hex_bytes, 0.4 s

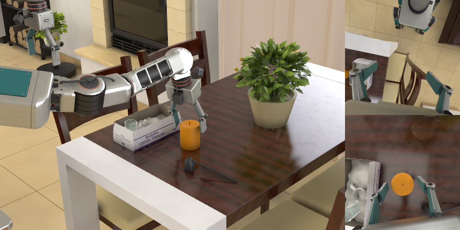R 32 883 1752, 12 97 23, 87 0 -49, 92. L -465 680 1877, 0 100 0, -69 0 73, 144. Camera 967, -1 43 90, 100 3 0

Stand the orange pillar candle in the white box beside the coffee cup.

8087FF80D800800800958800800800800800800000
